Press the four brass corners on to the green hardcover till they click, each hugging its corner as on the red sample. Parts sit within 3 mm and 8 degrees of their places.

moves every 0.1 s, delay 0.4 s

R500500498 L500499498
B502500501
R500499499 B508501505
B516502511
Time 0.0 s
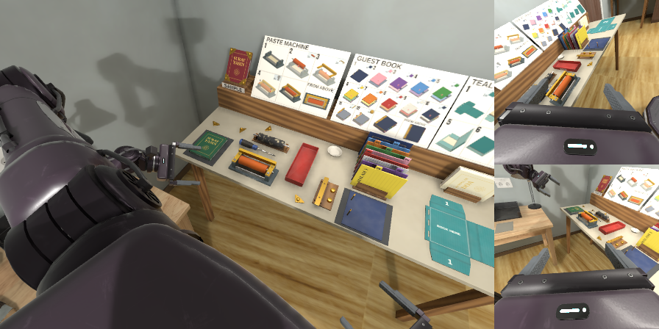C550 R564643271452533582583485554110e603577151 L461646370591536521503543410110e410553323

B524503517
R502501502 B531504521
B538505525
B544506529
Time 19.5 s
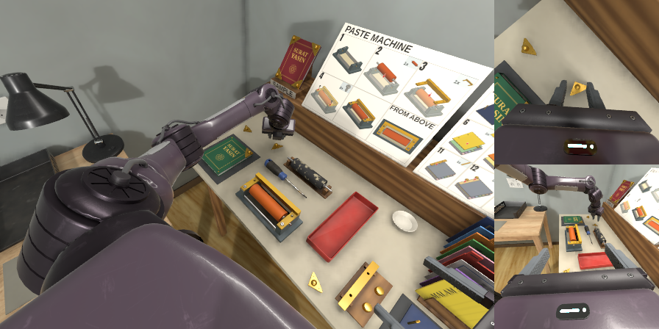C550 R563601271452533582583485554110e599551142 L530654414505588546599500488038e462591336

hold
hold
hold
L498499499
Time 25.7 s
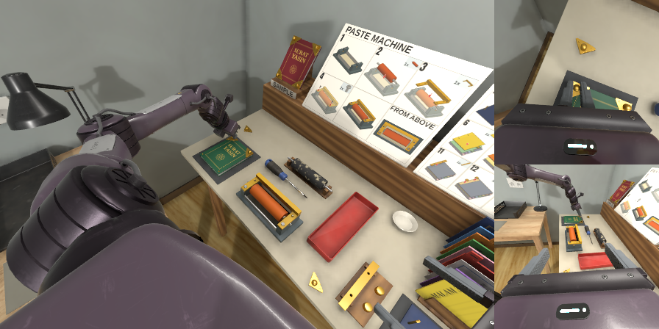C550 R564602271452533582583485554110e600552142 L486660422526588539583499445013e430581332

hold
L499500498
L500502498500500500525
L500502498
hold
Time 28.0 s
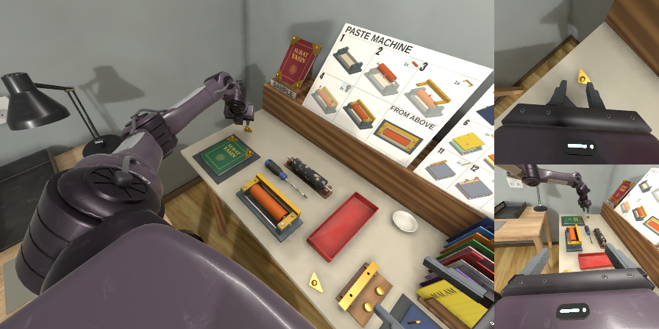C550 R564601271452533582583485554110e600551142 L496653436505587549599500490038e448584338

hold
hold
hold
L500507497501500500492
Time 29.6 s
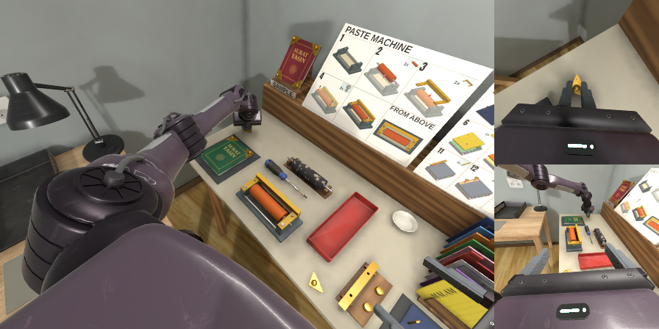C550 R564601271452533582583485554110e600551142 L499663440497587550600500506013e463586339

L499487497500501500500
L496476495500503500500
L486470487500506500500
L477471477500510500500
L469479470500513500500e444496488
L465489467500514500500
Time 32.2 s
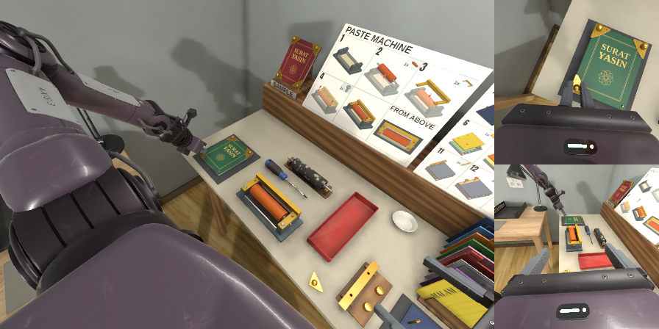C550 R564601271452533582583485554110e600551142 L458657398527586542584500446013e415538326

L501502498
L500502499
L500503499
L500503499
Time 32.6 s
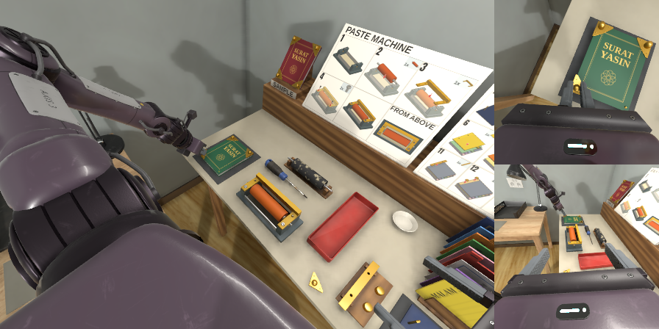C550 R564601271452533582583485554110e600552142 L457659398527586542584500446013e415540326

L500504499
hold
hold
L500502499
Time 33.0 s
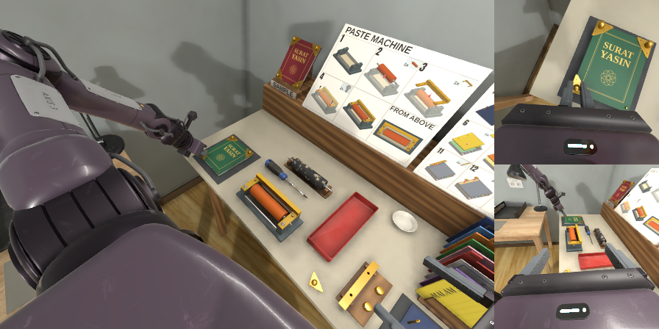C550 R564602271452533582583485554110e600552143 L458660399528586542584500446013e415541327

L500499499
L500496499
L500494499
hold
L500496498500500500500
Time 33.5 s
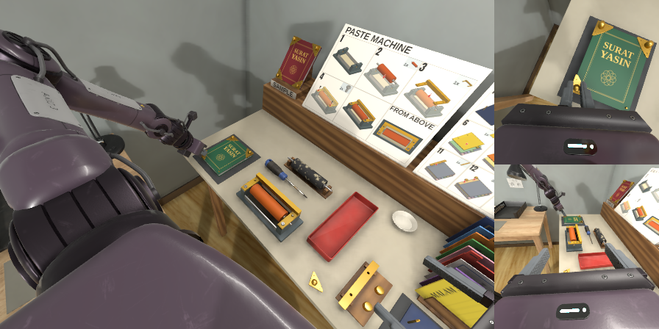C550 R564602272452533582583485554110e601552143 L458660399527586543584500446013e414542327

hold
hold
L500501499
L500503499500501500525
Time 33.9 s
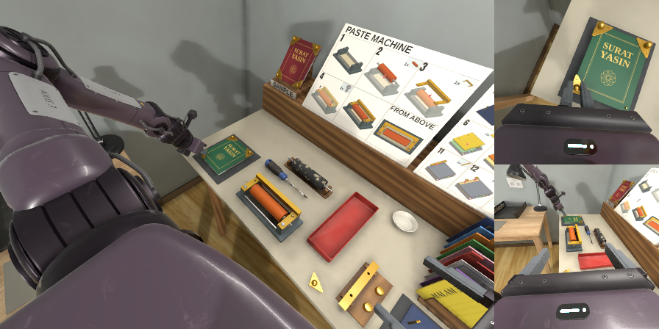C550 R564601271452533582583485554110e600551142 L457659398527587542584500446013e415540326

L500502498
hold
hold
L500499499
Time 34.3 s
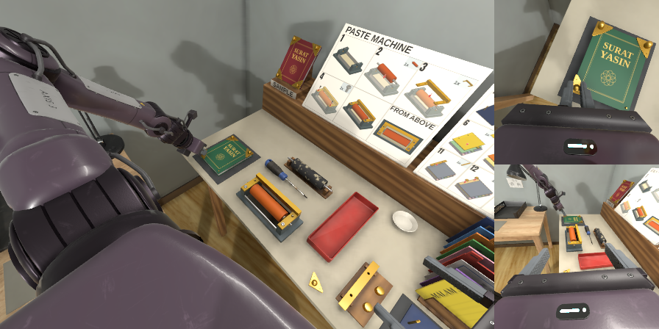C550 R564601271452533582583485554110e600551142 L457659399527587542584500446013e415540326

hold
hold
hold
hold
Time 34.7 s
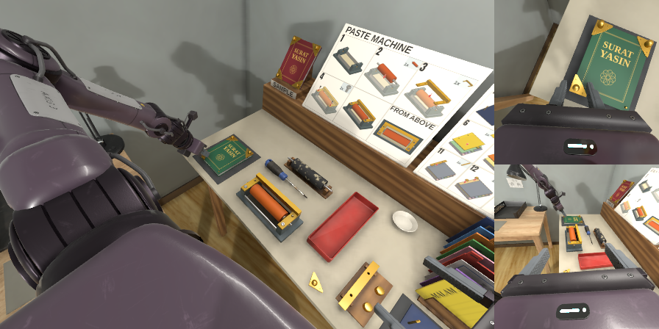C550 R564602271452533582583485554110e600551142 L458660398527587542584500445038e415541327

Le496504497
Le494507496
Le494508496
hold
Le496506497
hold
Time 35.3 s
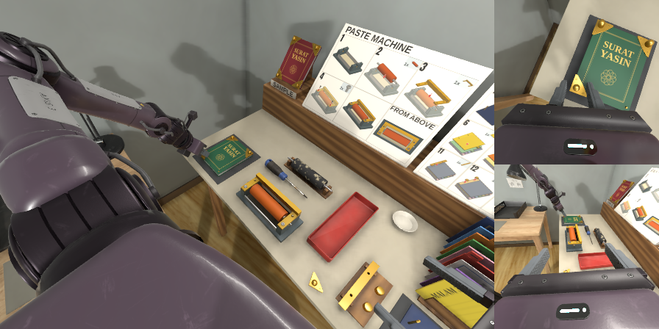C550 R564601271452533582583485554110e600551142 L457660398527587542584500445038e414542326

Le495507496
hold
L501496499
L500485497e496494495
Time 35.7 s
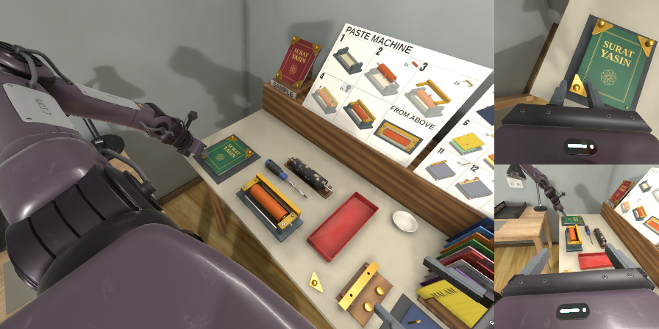C550 R564601271452533582583485554110e600551142 L458660399527587542584500445038e412544325

L503471495e494485491
L510462486501503500500e494474487
L518463475500506501500
L526473466499508501500
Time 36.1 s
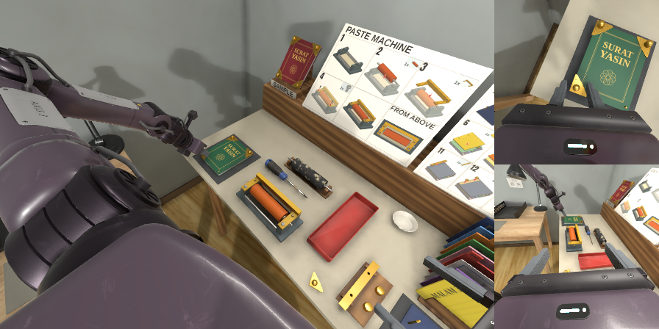C550 R564601271452533582583485554110e600551142 L458659398527587541584500445038e411545323

L531484460499509500500
L533494457499510501500
L534498457500511501500
L534500456500512501500
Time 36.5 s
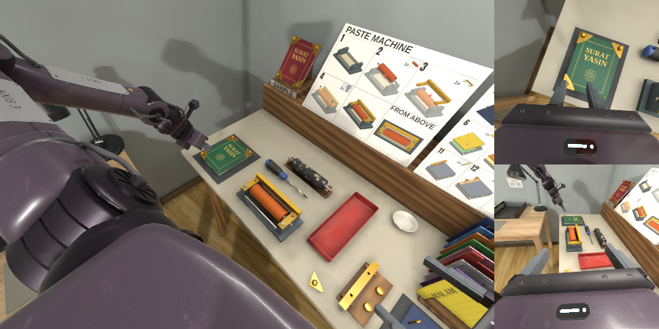C550 R564601271452533582583485554110e600551142 L463644391529587540580501440038e408535318

L533500455499513501500
L534499455499513501500
L534499456499513501500
L533499456499514501500
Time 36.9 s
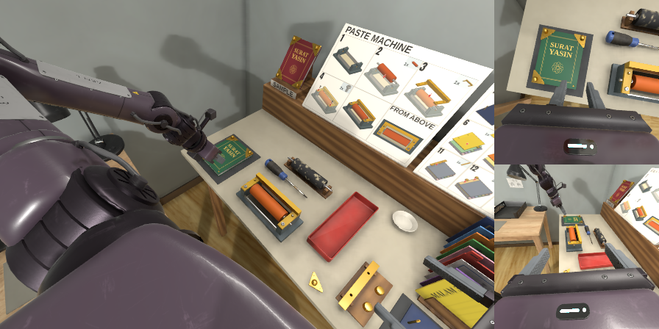C550 R564601271452533582583485554110e600552142 L476641375533588536572502430038e408531316

L533500456499514501500
L533500456499513501500
L533499455499513502500
L533499456499514502500
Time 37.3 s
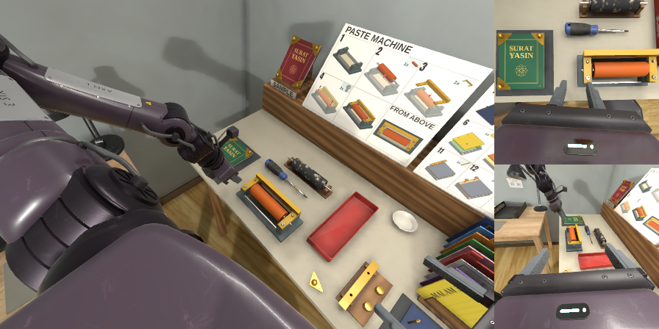C550 R564601271452533582583485554110e600552143 L491641356537589528556502417038e408533318

L533500456499514501500
L533500456499513501500
L533499456500513501500e534558516
L534499457500513501500e543554516
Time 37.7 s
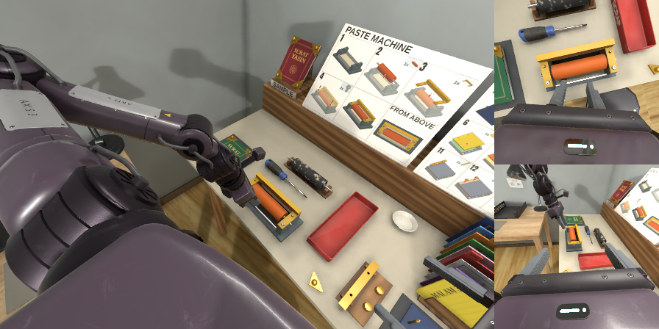C550 R564601271452533582583485554110e600552143 L508641334540590517536502407038e411545324

L534500457499512501500e553549513
L533500456499511502500e560545511
L532501456500511501500e563531509
L532506457500510501500e563515510
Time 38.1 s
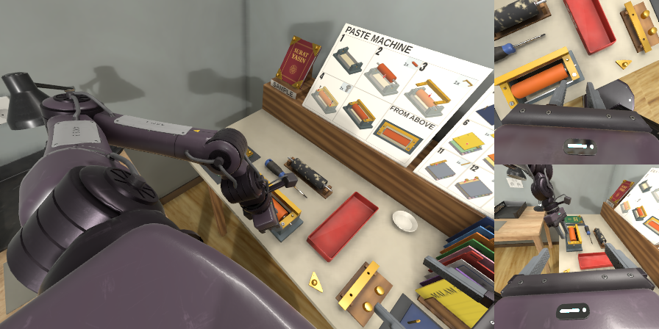C550 R564601271452533582583485554110e600552142 L523641315542591508516502401038e421568331

L530513460499509501500e558505507
L522522469499507501500e538509499
L513529480500505501500e516515493
L505527490500503500500
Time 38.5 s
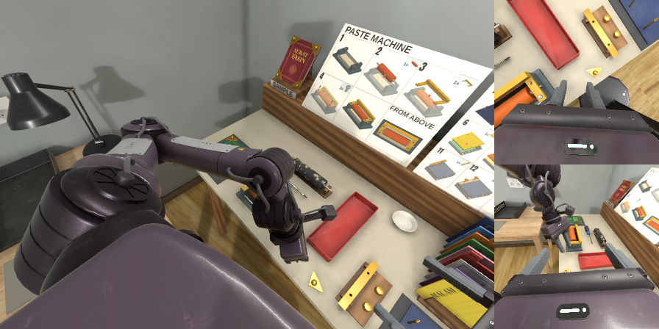C550 R564602271452533582583485554110e600552142 L538642297541591500498501400038e445587336

L500519497
L498509500
hold
L499500500
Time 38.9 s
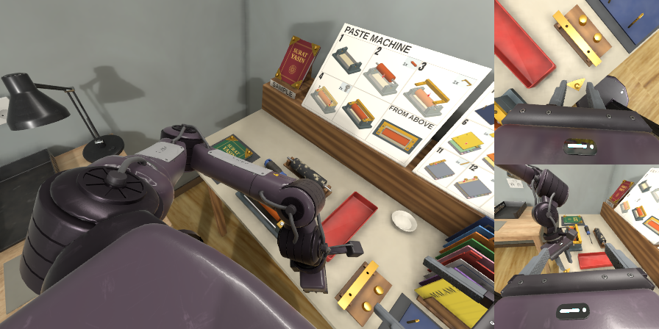C550 R564602271452533582583485554110e599551143 L547653285539592496489501401038e463591337

hold
L499501500500500500492
L498507500499500499500
L498514500
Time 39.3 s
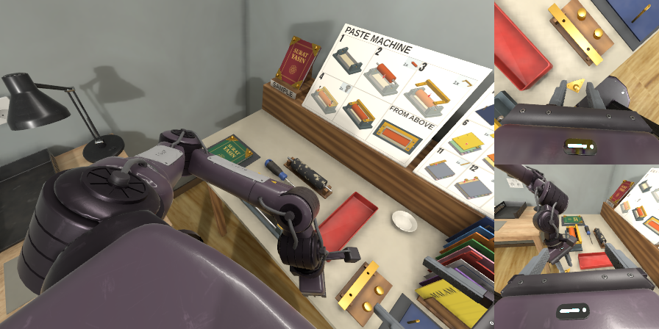C550 R564602271452533582583485554110e600551143 L547656285539592496488501401038e461593335

L498516500
L498513500
L498507499
hold
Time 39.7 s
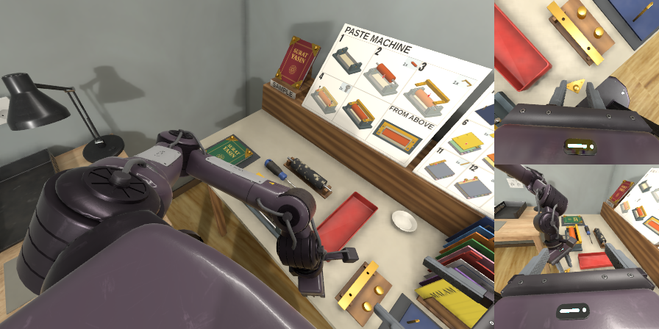C550 R564602271452533582583485554110e600551143 L547659285539592495488500401038e460594335

hold
L499500500500500500467
hold
hold
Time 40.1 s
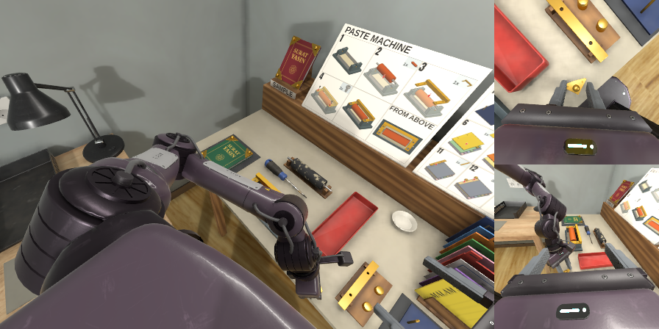C550 R564602271452533582583485554110e600551143 L547664285540592495488500401038e457595334

hold
hold
hold
hold
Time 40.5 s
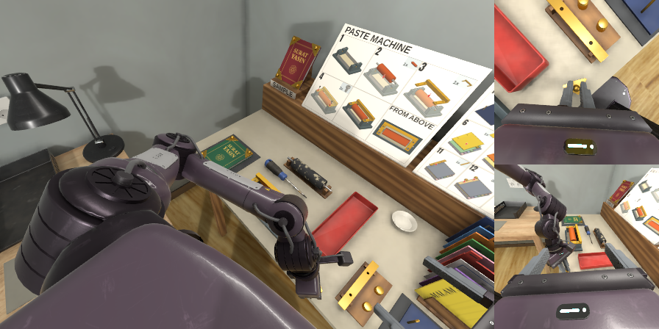C550 R564602271452533582583485554110e600551143 L547664285539592495488500401013e457595334

hold
L498500501
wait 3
L499487500
L498473501500499500500
L493461507500496500500
L487456515500492500500e503476514
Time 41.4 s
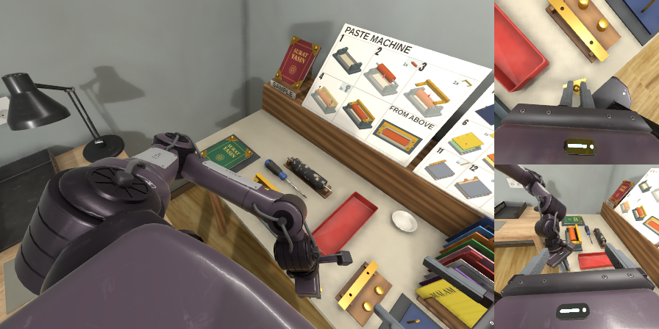C550 R564602271452533582583485554110e600551143 L546664285540592495488500401013e457595334

L479463527500489500500e488466516
L472475536500487501500e467467512
L467487541500486500500
L465495544500485500500
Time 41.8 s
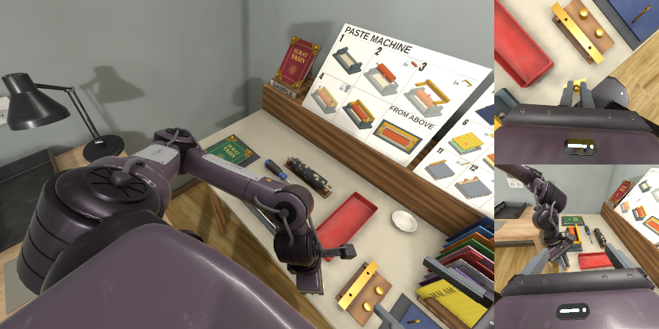C550 R564602271452533582583485554110e600551143 L545654286540592496491500400013e458592336

L465499544500484500500
L466499544500483500500
L466499543500482500500
L466500543500482500500
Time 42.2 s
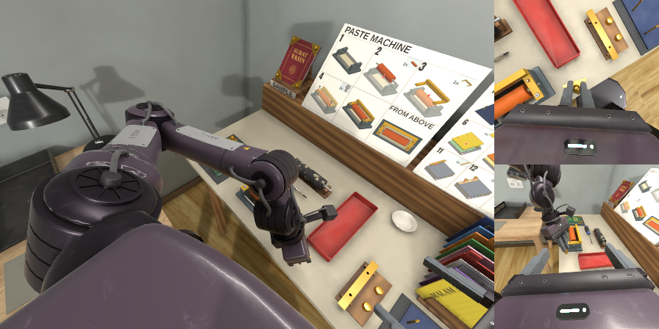C550 R564602271452532582583485554110e600551143 L536642298540592502507499400013e445578340

L466500544500482500500
L466499544500482500500
L465499544501482500500
L465499544501482500500
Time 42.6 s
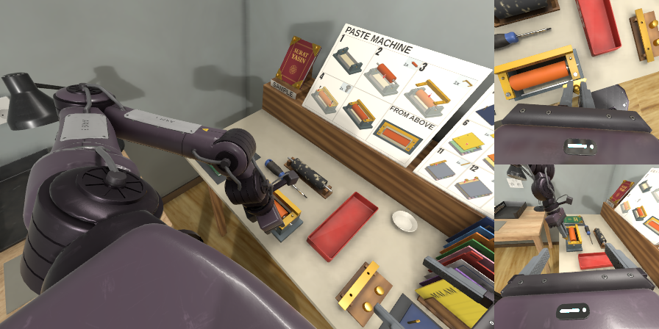C550 R564602271452533582583485554110e600552142 L519642320537592513535499406013e423564334

L466500543500483500500
L466500543500484500500
L466500543500484500500
L466501543500485500500
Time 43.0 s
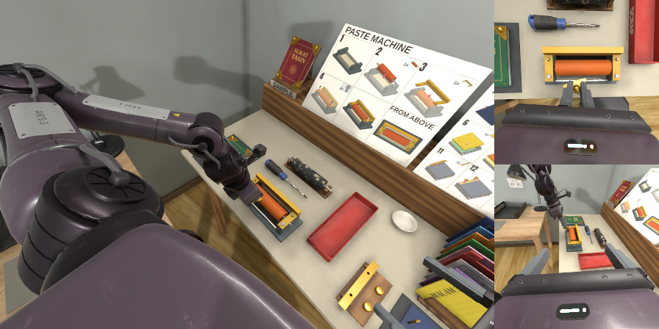C550 R564602271452533582583485554110e600552143 L504642340532592523559499420013e411552325

L467507542501487500500
L469515539501488500500
L477525528500491500500
L486531517500494501500
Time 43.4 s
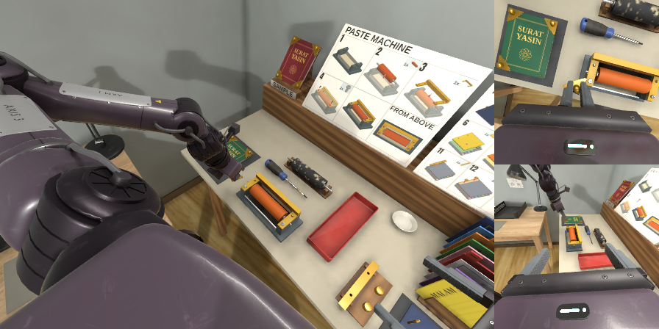C550 R564602271452533582583485554110e600552143 L489642359526592530578499437013e407544319

L494526507
L498518501501499500500
L499508498
hold
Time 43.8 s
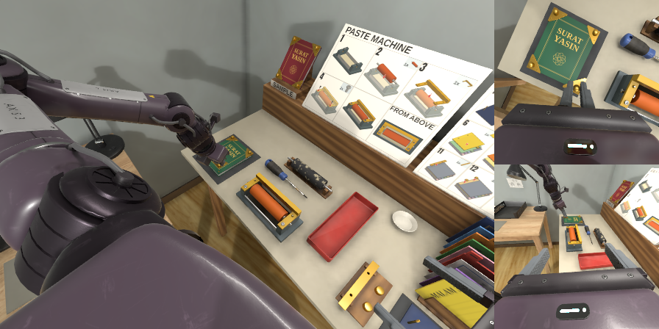C550 R564602271452533582583485554110e600552142 L477649376520592534588499452013e407545320

hold
hold
hold
hold
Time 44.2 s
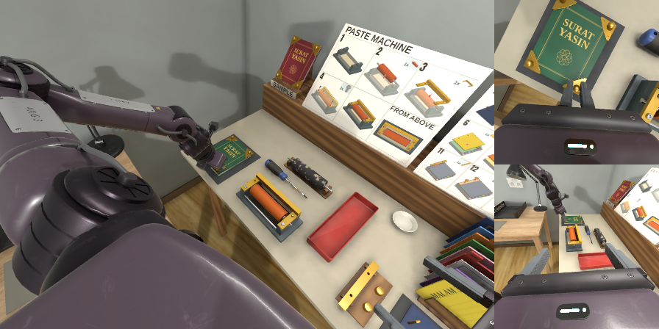C550 R564602271452533582583485554110e600552142 L475658378518592535589500454013e409549323

L501499499
hold
L501498499
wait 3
L500501497500501500500
